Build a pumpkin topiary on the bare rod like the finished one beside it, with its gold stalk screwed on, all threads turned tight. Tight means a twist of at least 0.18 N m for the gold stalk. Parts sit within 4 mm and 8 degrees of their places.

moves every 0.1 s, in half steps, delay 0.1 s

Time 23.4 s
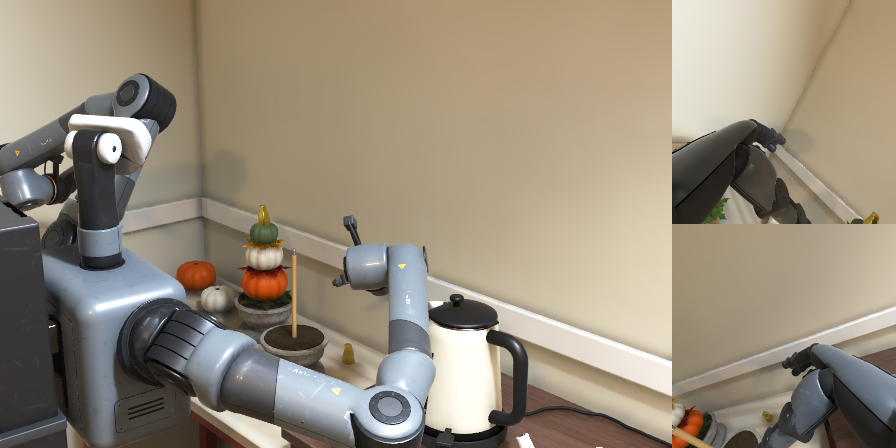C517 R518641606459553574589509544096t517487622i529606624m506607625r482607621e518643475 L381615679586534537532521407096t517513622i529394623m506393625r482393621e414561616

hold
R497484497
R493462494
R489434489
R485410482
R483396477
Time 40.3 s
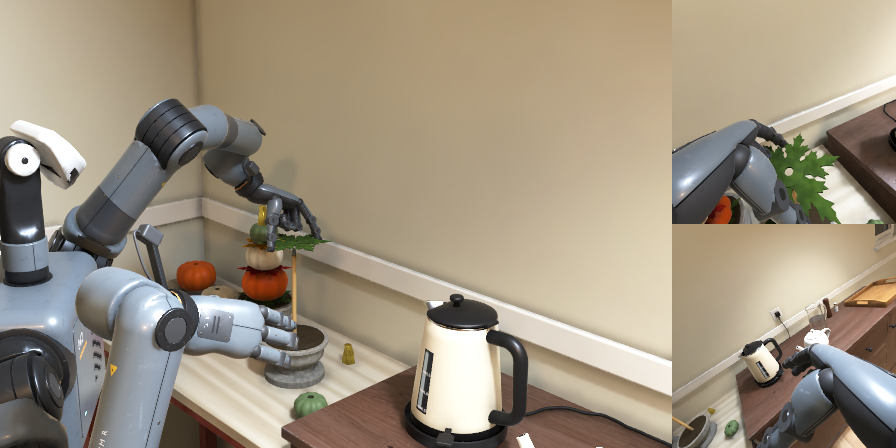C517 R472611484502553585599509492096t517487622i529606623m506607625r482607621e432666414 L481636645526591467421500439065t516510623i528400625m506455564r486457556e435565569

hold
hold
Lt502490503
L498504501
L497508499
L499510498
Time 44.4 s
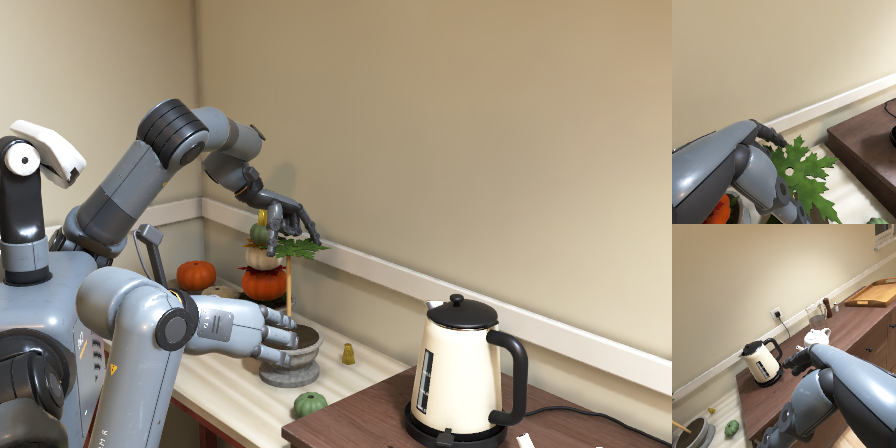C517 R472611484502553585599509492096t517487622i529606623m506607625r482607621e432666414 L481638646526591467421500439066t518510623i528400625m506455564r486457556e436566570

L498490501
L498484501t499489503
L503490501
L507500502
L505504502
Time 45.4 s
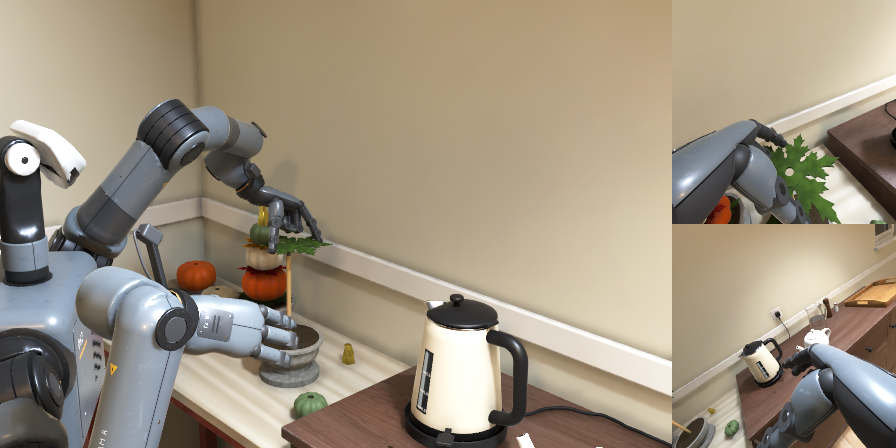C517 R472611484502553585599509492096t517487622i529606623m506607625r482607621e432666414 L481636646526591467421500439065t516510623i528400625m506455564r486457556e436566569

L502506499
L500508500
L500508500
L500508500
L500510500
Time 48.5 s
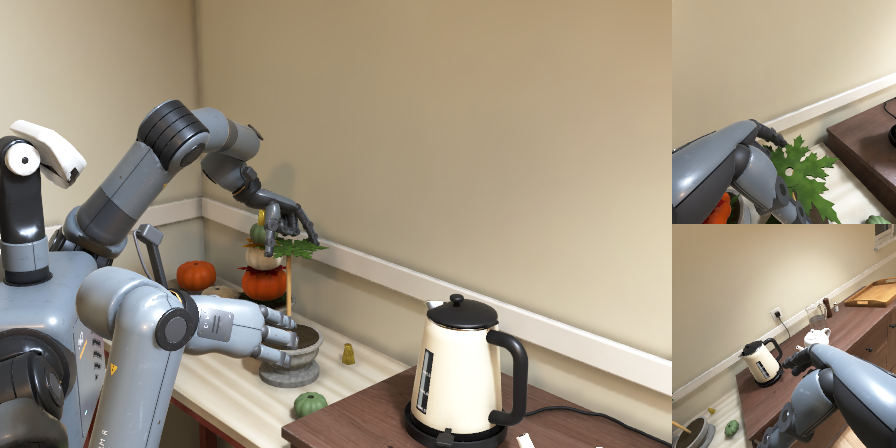C517 R472611484502553585599509492096t517487622i529606623m506607625r482607621e432666414 L480638645526591467421500439066t517510623i528400625m506455564r486457556e436566569

L500490500
L501482502
L504490505
L507504508
L505508509
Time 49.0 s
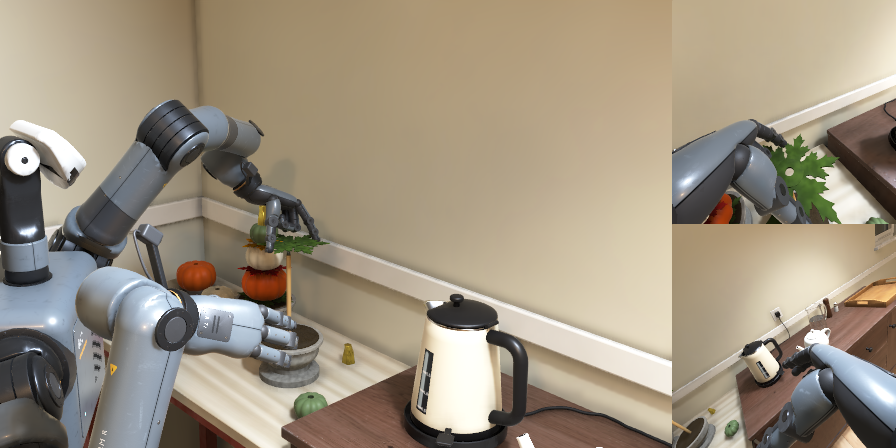C517 R472611483502553585599509492096t517487622i529606623m506607625r482607621e432666414 L480636646526591467421500439066t517510623i528400625m506455564r486457556e436566569

hold
hold
hold
hold
hold
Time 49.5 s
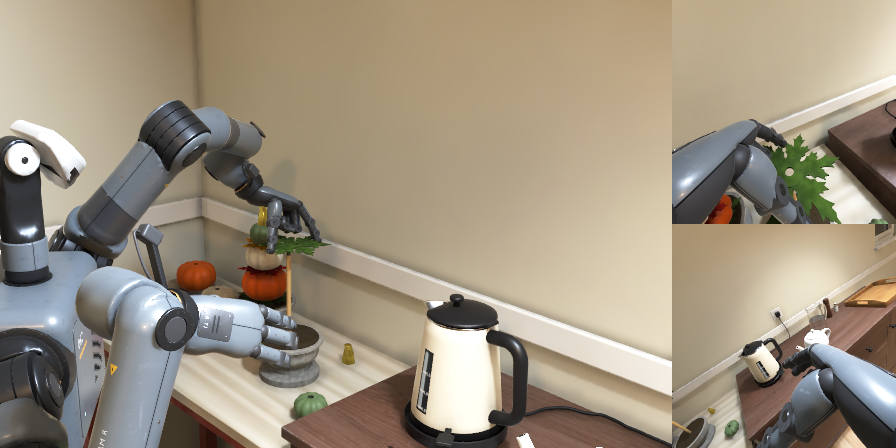C517 R472611484502553585599509492096t517487622i529606623m506607625r482607621e432666414 L481637647526591467421500439066t517510623i528400625m506455564r486457556e437566570

L500504500
L500508500
L500512500
L500512500
L500500500
hold
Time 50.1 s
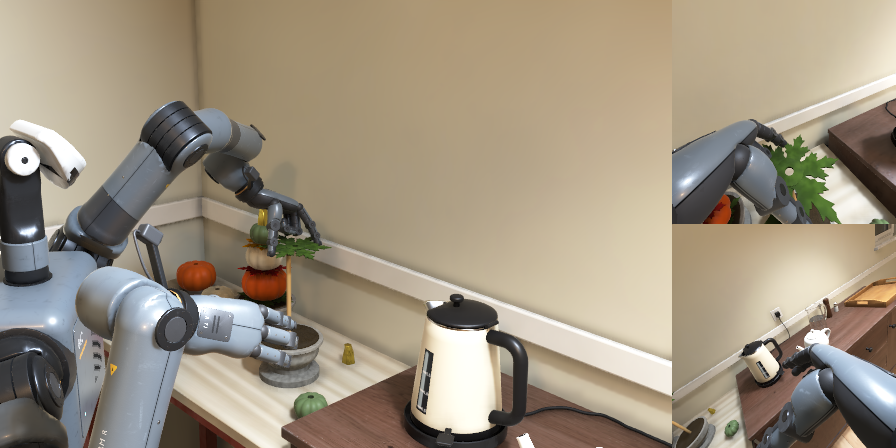C517 R472611483502553585599509492096t517487622i529606623m506607625r482607621e432666414 L481638646526591467421500439066t517510623i528400625m506455564r486457556e437567570

hold
hold
hold
hold
L500490500
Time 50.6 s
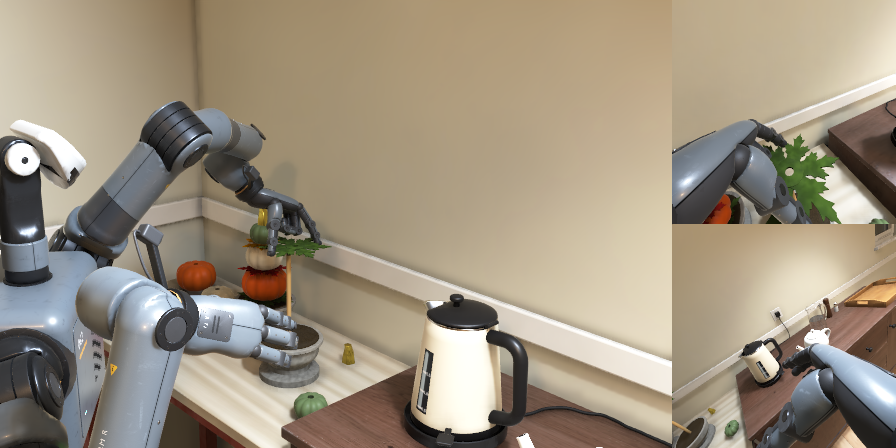C517 R472611484502553585599509492096t517487622i529606623m506607625r482607621e432666414 L481638646526591467421500439066t517510623i528400625m506455564r486457556e437567570

L498484501
L495490498
L492502496
hold
L498502501
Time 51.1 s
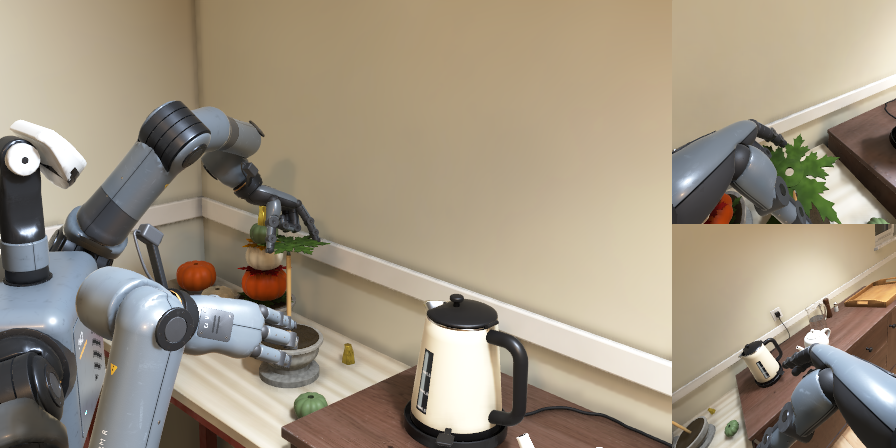C517 R472611484502553585599509492096t517487622i529606623m506607625r482607621e432666414 L480636646526591467421500439066t517510623i528400625m506455564r486457556e436566569

hold
hold
L499502498
L497506499
L498510501
L500512500
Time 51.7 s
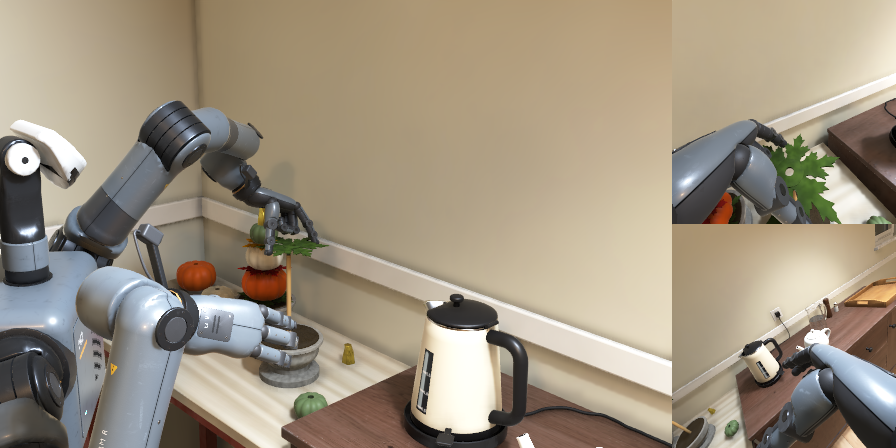C517 R472611484502553585599509492096t517487622i529606623m506607625r482607621e432666414 L479638646526591467421500439066t517510623i528400625m506455564r486457556e437567569

L500512500
L500498500
hold
hold
hold
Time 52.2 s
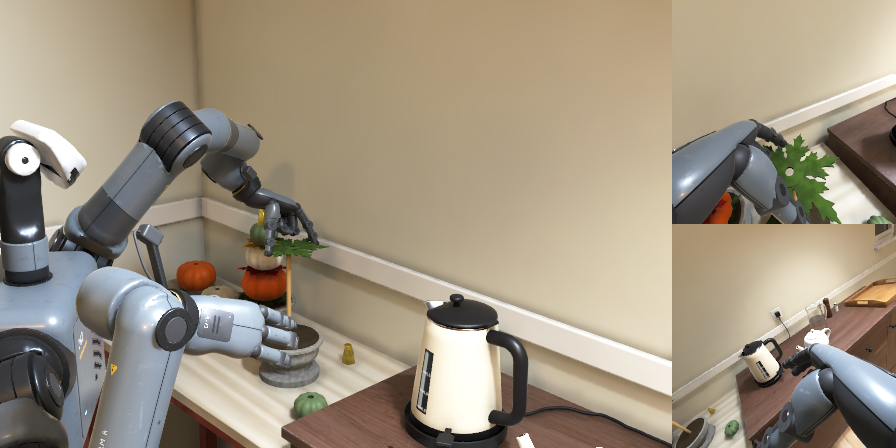C517 R472611484502553585599509492096t517487622i529606623m506607625r482607621e432666414 L479638646526591467421500439066t517510623i528400625m506455564r486457556e437567569

hold
hold
L501490502
L503482501
L510490503
